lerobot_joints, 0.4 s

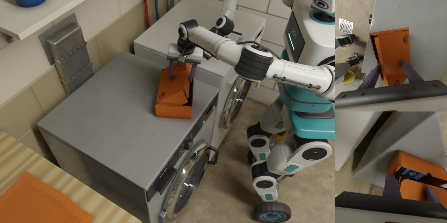R joints 110 34 -124 119 -133 53 92, 541 -104 93, 65 16 -75, -23 97 1, 0. L joints 111 11 -114 74 -65 68 -35, 544 9 132, 11 -14 -98, 99 -2 11, 75. Torso joints 364. Base. Camera 513 921 962, 6 -65 -75, -100 -8 -1
{"right_j1.pos": 110.4, "right_j2.pos": 34.4, "right_j3.pos": -124.3, "right_j4.pos": 118.7, "right_j5.pos": -133.3, "right_j6.pos": 53.0, "right_j7.pos": 91.5, "right_grip.pos": 0, "left_j1.pos": 110.8, "left_j2.pos": 10.6, "left_j3.pos": -114.2, "left_j4.pos": 73.9, "left_j5.pos": -64.6, "left_j6.pos": 67.7, "left_j7.pos": -35.5, "left_grip.pos": 59, "t1.pos": 364.1, "forward.pos": 0.0, "left.pos": 0.0, "turn_left.pos": 0.0}

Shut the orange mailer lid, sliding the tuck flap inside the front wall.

{"right_j1.pos": 110.4, "right_j2.pos": 34.6, "right_j3.pos": -125.1, "right_j4.pos": 118.1, "right_j5.pos": -131.6, "right_j6.pos": 52.4, "right_j7.pos": 90.1, "right_grip.pos": 0, "left_j1.pos": 109.7, "left_j2.pos": 10.9, "left_j3.pos": -115.9, "left_j4.pos": 76.4, "left_j5.pos": -65.7, "left_j6.pos": 64.5, "left_j7.pos": -33.8, "left_grip.pos": 70, "t1.pos": 362.3, "forward.pos": 0.0, "left.pos": 0.0, "turn_left.pos": 0.0}
